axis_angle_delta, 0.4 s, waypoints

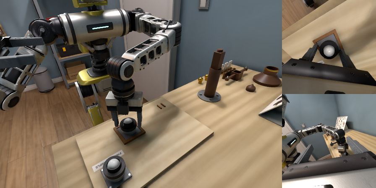R 361 -247 1152, 18 98 -7, 98 -19 -12, 110. L 455 -65 875, 0 0 -100, 59 80 0, 72. Base. Camera 812 -201 1244, -73 40 -55, 51 86 -5

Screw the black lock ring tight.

right position: 0.0 0.0 0.1; rotation: 0.25 -0.95 0.20 0.1
left position: -0.4 0.3 3.0; rotation: 0.74 -0.33 0.58 0.4
base: 0.0 0.0 0.0
